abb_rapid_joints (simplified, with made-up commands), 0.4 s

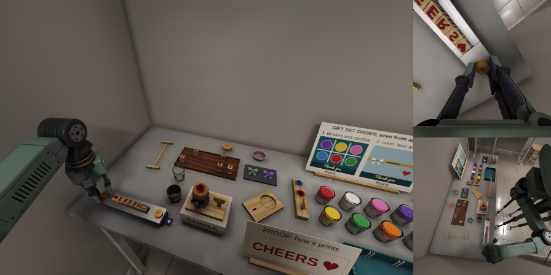R joints -116 92 80 102 85 99 141, 434 456 51, 0 0 -100, -80 60 0, 23. Torso joints 619. Base. Camera 237 28 540, 74 26 -62, 33 -94 0
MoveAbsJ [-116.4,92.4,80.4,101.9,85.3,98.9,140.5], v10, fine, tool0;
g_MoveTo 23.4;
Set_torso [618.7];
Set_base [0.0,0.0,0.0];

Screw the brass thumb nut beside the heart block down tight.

MoveAbsJ [-116.3,92.3,80.3,101.8,85.6,99.1,148.2], v10, fine, tool0;
g_MoveTo 0.2;
Set_base [0.1,0.0,0.0];
